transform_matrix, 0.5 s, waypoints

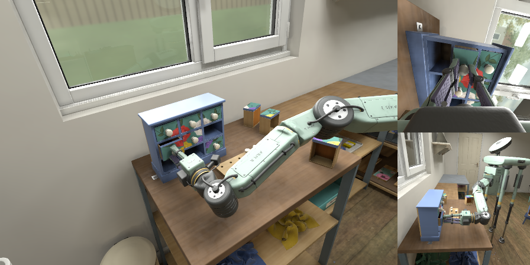R 882 457 135, 94 -33 0, 5 15 99, 19. Base. Camera 425 839 528, 59 -65 -48, -77 -63 -10
matrix: 0.329 0.055 0.943 0.882 0.931 0.148 -0.333 0.457 -0.158 0.987 -0.003 0.135; gripper: 0.019
base: 0.000 0.000 0.000

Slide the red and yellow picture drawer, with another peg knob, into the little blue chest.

matrix: 0.326 0.055 0.944 0.906 0.932 0.149 -0.331 0.448 -0.159 0.987 -0.003 0.135; gripper: 0.000
